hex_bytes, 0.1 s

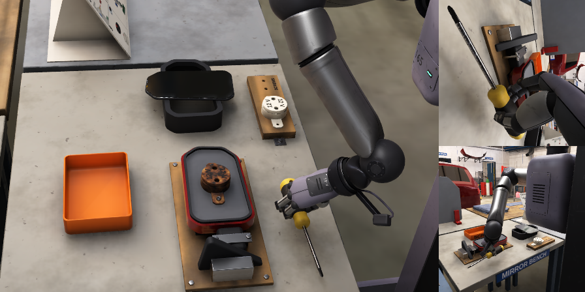R 191 914 860, -10 90 43, -97 0 -23, 23, tips 13 21 104, 20 56 105, 6 57 105, -8 36 47. Base. Camera 969, 4 67 74, 100 -6 0

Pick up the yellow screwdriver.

82D7F88557F980180AE5C7FD7E0818800800800801818813800800800800800800
